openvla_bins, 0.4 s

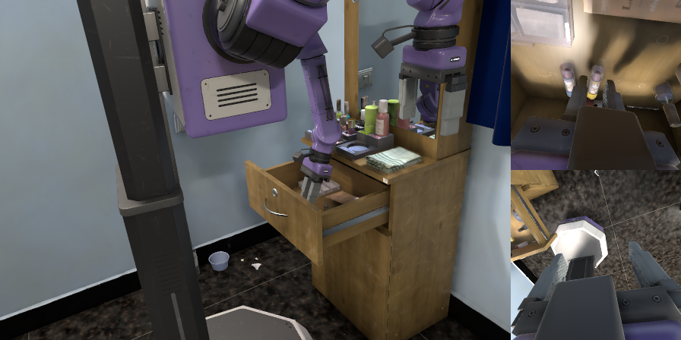R 297 -88 704, 9 90 41, 32 37 -87, 94. L 163 87 1262, -23 93 27, 40 35 -85, 27. Base. Camera 1159, -9 -91 -41

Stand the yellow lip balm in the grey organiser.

128 128 128 128 128 128 255 126 135 130 128 128 128 72 128 128 128
